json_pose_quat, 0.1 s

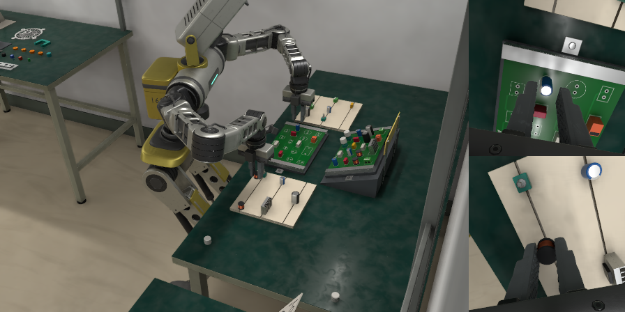R 295 -185 853, 0 0 -100, 95 -31 0, 18. L 376 181 857, 0 0 -100, 98 -20 0, 22. Base. Camera 628 -1536 1936, -23 78 -59, 97 25 -5
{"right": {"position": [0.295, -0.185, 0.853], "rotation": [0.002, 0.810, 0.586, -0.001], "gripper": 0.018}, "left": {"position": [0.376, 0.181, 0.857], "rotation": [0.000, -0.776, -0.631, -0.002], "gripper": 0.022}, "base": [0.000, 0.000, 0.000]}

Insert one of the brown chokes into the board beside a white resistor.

{"right": {"position": [0.313, -0.143, 0.867], "rotation": [0.002, 0.886, 0.463, -0.001], "gripper": 0.000}, "left": {"position": [0.381, 0.211, 0.868], "rotation": [-0.001, -0.776, -0.631, 0.002], "gripper": 0.028}}
